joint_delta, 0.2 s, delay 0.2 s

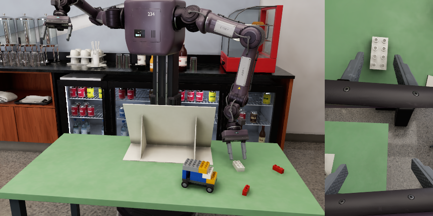R joints 90 128 -61 136 -66 28 -95, 345 -394 546, 60 28 -75, 46 -89 4, 110. L joints 32 78 -123 91 31 -31 -62, 229 521 46, 47 30 -83, 54 -84 0, 51. Torso joints 860. Base. Camera 1428 721 633, -86 -42 -29, -44 90 1

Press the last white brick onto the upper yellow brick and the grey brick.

L492457511437477511537500 B500500500
